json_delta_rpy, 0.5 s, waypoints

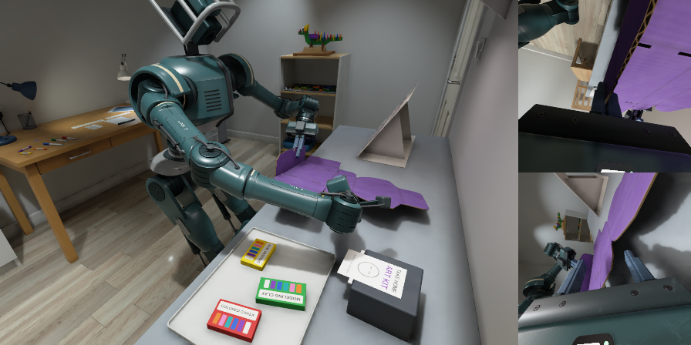R 580 -143 885, -10 95 -30, 47 -23 -86, 70. L 379 64 883, 0 -70 -71, 100 1 0, 3. Base. Camera 640 -808 1278, -38 80 -46, 91 41 -3

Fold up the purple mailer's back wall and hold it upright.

{"right": {"position": {"x": -2.2, "y": 64.2, "z": -4.8}, "rotation": {"roll": 0.0, "pitch": -0.4, "yaw": 0.0}, "grip": 0.27}, "left": {"position": {"x": 0.0, "y": -0.2, "z": -0.3}, "rotation": {"roll": -0.2, "pitch": 0.1, "yaw": 0.0}, "grip": 0.00}, "base": {"forward": 0.1, "left": 0.0, "turn_left": 0.0}}
